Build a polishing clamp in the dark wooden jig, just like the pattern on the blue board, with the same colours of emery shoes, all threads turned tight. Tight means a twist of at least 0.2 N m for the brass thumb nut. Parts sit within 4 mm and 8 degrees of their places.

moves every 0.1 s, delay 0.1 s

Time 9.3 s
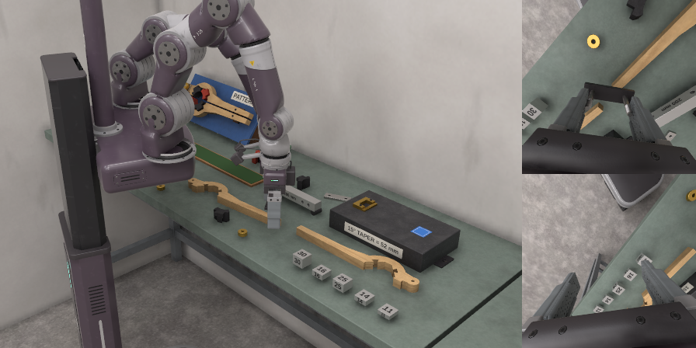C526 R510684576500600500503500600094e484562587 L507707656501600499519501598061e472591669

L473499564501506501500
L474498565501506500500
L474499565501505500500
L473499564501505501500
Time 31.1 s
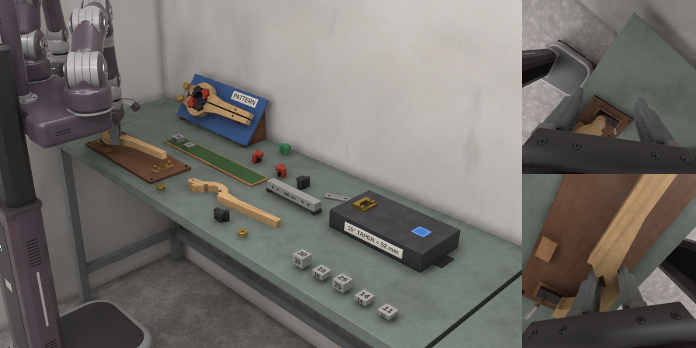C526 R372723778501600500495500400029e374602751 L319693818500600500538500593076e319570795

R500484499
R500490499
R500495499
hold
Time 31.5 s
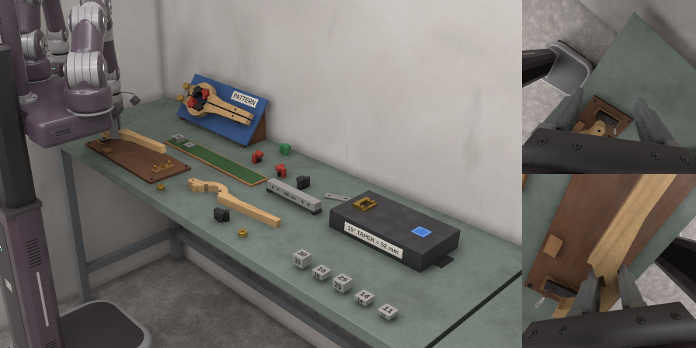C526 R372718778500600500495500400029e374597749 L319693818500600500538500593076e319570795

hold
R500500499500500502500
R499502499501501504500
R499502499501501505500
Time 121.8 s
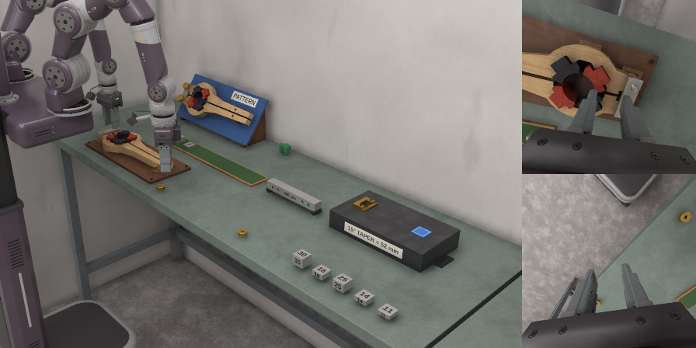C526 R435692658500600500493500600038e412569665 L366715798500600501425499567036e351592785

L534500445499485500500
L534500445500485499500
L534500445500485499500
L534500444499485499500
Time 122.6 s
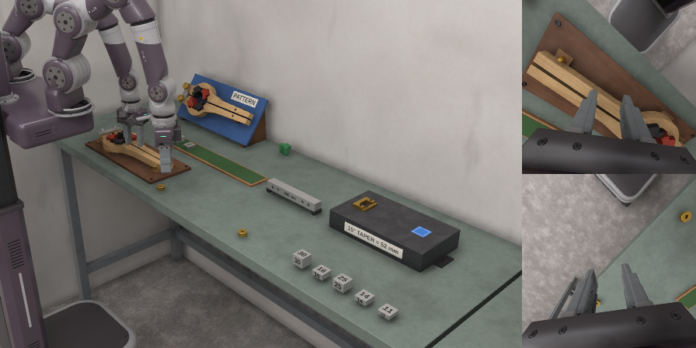C526 R436692658500600500493500600038e412569665 L396715752500600502404499528036e367595750

L534500445499485499500
L534500444499485499500
L534500445499486499500
L530506452499488499500
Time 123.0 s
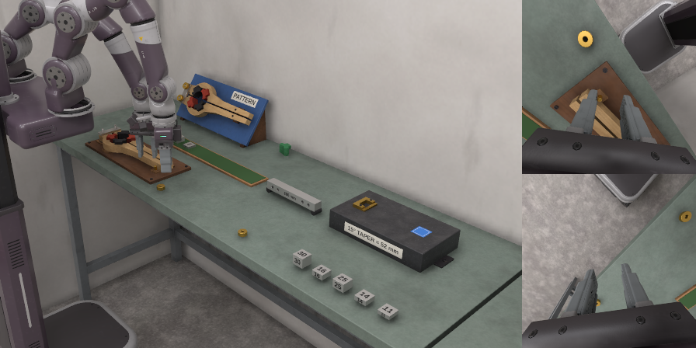C526 R436692658500600500493500600038e412568665 L411715728500600501400500507036e371601735

L523515463499490499500
L514522477499493499500
L506525489
L501520497
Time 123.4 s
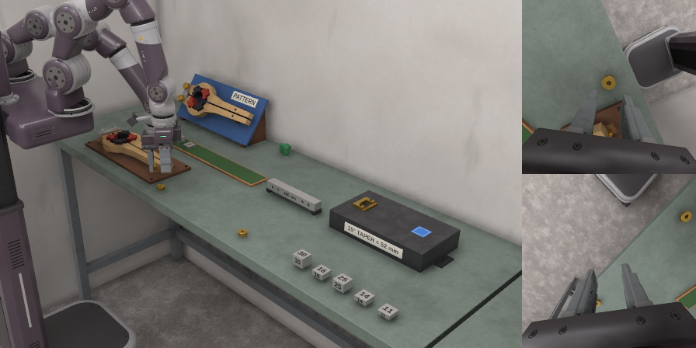C526 R436692658500600500493500600038e412568665 L421720712500600501400500492036e375614726

L500510500
hold
L499499500500500500500
hold
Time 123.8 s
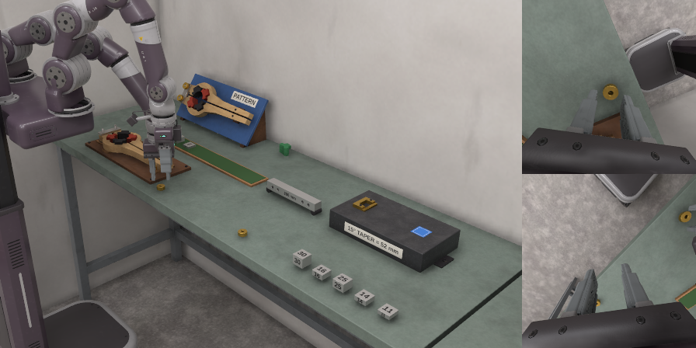C526 R436692658500600500493500600038e412568665 L422726711500600500400500491036e375619725

hold
L498509501500500500508
L497518501
L497522501
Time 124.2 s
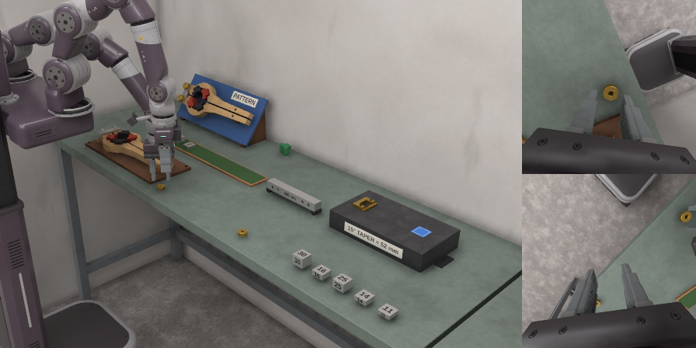C526 R436692658500600500493500600038e412568665 L422727711500600501400500491043e376620725

L499518500
L499511500
hold
hold
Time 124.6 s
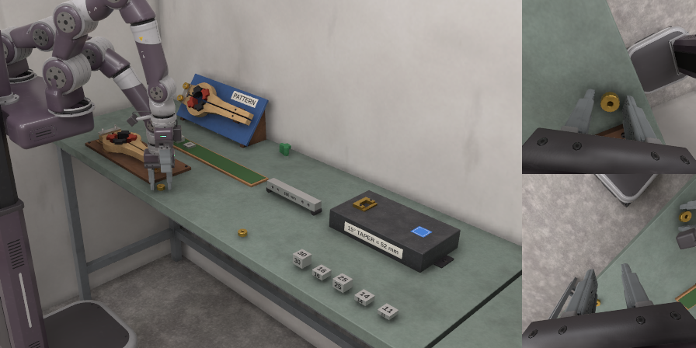C526 R436692658500600500493500600038e412568665 L422735711499600501400499491044e376627725

hold
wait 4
L499499501500500500460
L499499501500500500460
L499499500500500499460
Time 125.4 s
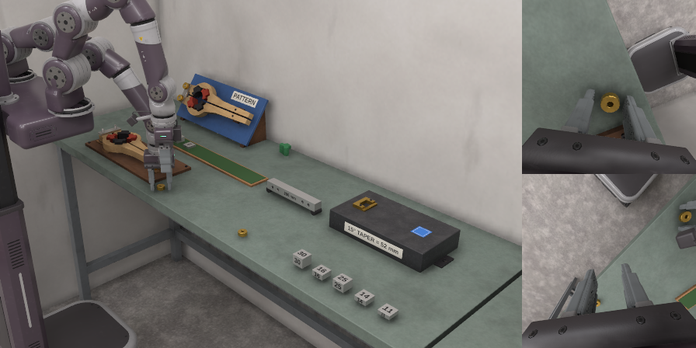C526 R436692658500600500493500600038e412568665 L422735711500600501400500491042e376627725

L499499500500500499490
L499492500500500500490
L498481500500500500490
L499469500
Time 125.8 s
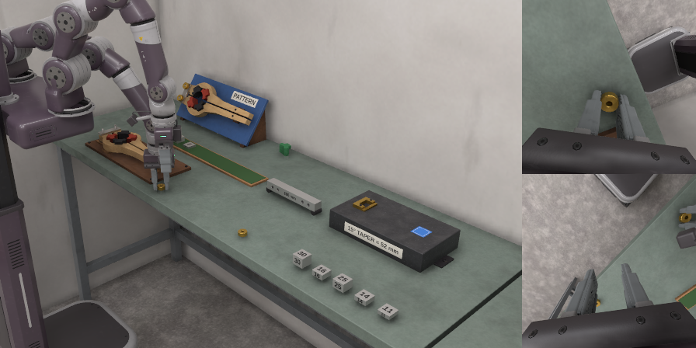C526 R436692658500600500493500600038e412568665 L422734711500600501400500491026e376626725

L499459500
L495458506500497501500
L489464517500491501500
L481475531500482501500
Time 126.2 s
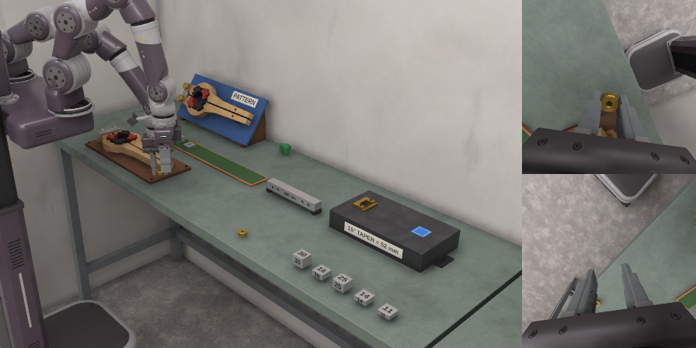C526 R436692658500600500493500600038e412568665 L421719712501600500401501490026e374612726

L474488545500474500500
L469496554500469500500
L467499556501468501500
L466499556501467501500
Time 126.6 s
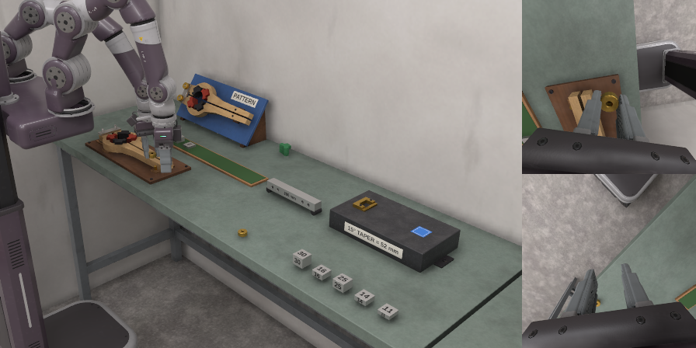C526 R436692658500600500493500600038e412568665 L412713729501600499410501457026e371599737

L466499556501467501500
L466499556501468501500
L467500556501468500500
L467500556501467500500
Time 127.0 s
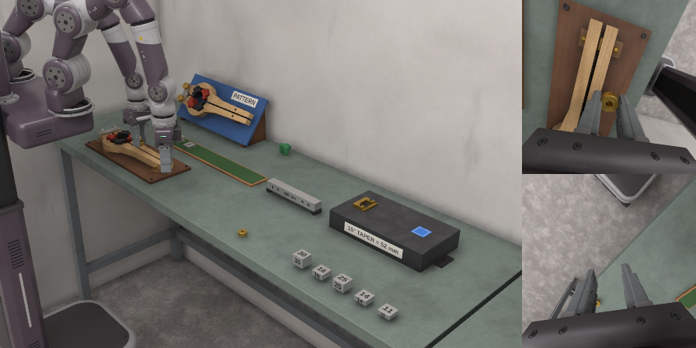C526 R436692658500600500493500600038e412569665 L398713753500600499439500420026e367593752

L467499556501467501500
L467499556501467501500
L467500556501467500500
L467500557501467500500
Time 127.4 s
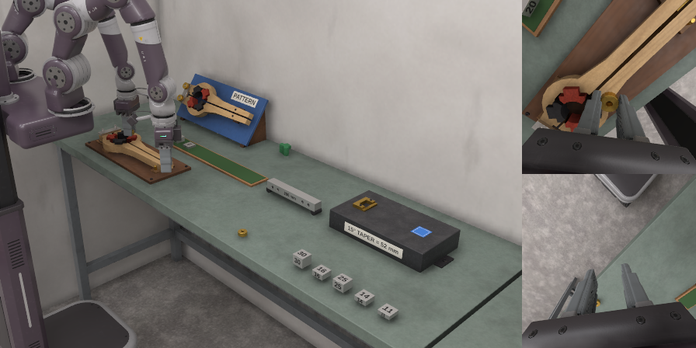C526 R436692658500600500493500600038e412569665 L385713777500600499483499401026e360591769

L467499557501468501500
L469499554501469501500
L471500550501471501500
L476505541501476500500
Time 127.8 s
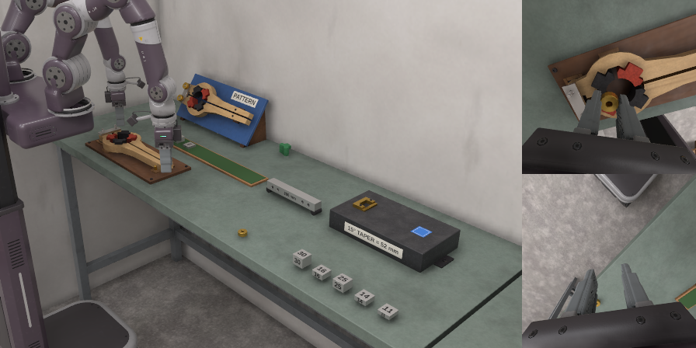C526 R436692658500600500493500600038e412569665 L372713801500600499530499404026e351591785

L483511527501484500500
L491511514501492501500
L496505505
hold
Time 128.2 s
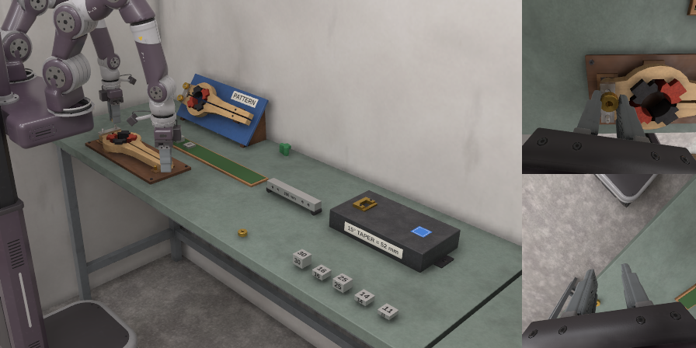C526 R435692658500600500493500600038e412569665 L365717814500600500553500415026e347595794

L499499500
hold
L498502500500499499500
L498506499
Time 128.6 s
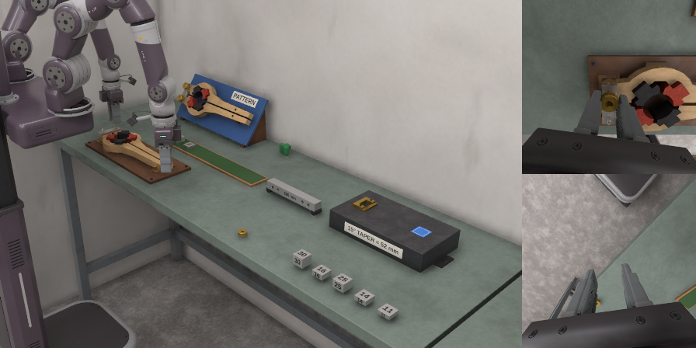C526 R436692658500600500493500600038e412569665 L364716814500600500553500415026e346595794

L498510499
L498510499
L499508500
hold
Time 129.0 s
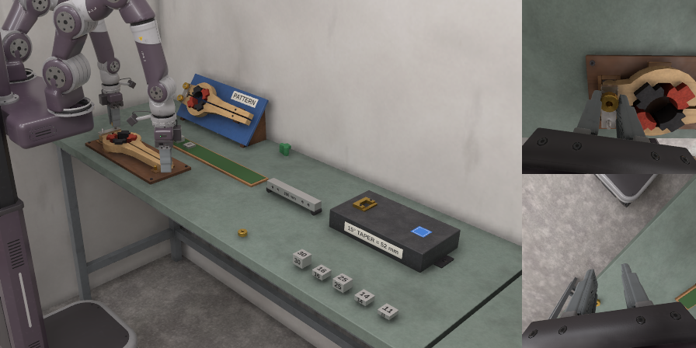C526 R436692658500600500493500600038e412569665 L364720813500600500554500416026e347598795

hold
L499500501499525499500
L499500501499549499500
L499500501500559500500
